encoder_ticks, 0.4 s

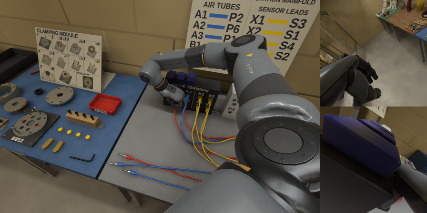R joints 69 67 -90 74 -98 102 -13, 491 -404 56, 2 -13 -99, -80 -59 6, 24, tips 17 27 123, 25 67 125, 6 68 125, -13 40 67. L joints 117 146 -66 109 -94 111 -155, 248 523 510, 0 1 -100, -68 -73 -1, 22, tips 16 -28 124, 25 -66 124, 6 -66 124, -13 -40 66. Torso joints 716. Base. Head -35 48. Camera 116 -45 609, 55 -38 -74, -57 -82 0
2833,2806,1028,2891,928,3212,1901,24,17,27,123,25,67,125,6,68,125,-13,40,67,3381,3705,1300,3285,979,3310,287,22,16,-28,124,25,-66,124,6,-66,124,-13,-40,66,716,0,0,2048,1650,2595

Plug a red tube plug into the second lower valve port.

2871,2848,1019,3027,925,3231,1927,24,17,26,123,26,67,125,6,69,125,-13,40,67,3383,3713,1295,3290,980,3306,285,22,16,-28,124,25,-66,124,6,-66,125,-13,-40,66,719,0,0,2048,1651,2595
